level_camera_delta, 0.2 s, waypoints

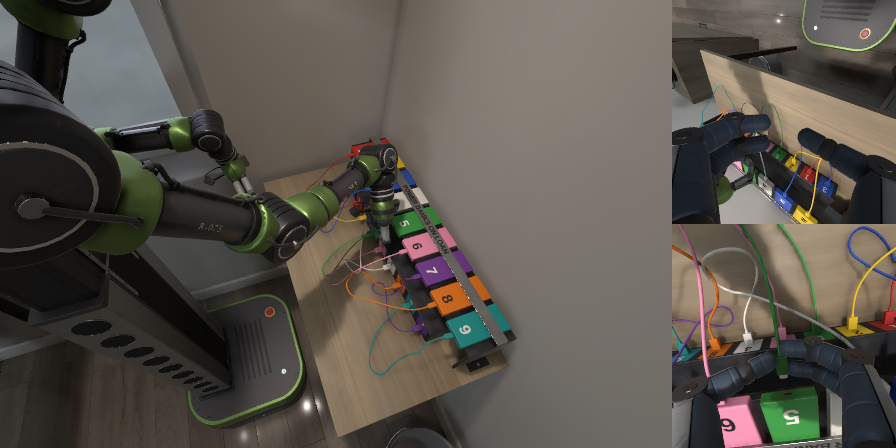R 125 776 520, -1 100 2, -27 -2 96, 6, tips 0 -16 128, 12 4 131, -12 10 130. L -221 711 570, 40 81 -42, -28 55 79, 25, tips 0 22 129, 12 -21 130, -12 -21 131. Base. Camera 910, 1 82 58, 100 -1 0

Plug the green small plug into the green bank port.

R514508506501497500494t500502500i500497499m500498499 L499500499500500500500t500500500i500500500m500501500 B500500500
